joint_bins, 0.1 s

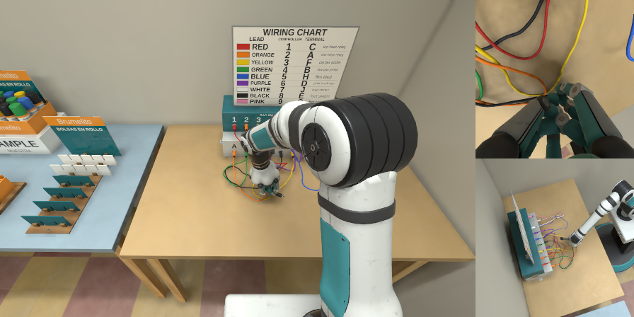R joints -16 23 112 -18 52 -164, 524 69 884, -2 -27 -96, -98 -20 8, 16, tips 0 25 105, 14 -4 148, 4 11 148, 4 -11 124, 23 9 79. Torso joints 608. Base. Head 0 45. Camera 24 188 1557, 71 0 -71, 0 -100 0

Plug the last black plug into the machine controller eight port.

128 126 127 132 132 134 33 128 128 128 128 128 128 128 128 128 128 128 128 128 128 128 128 128 128 128 128 128
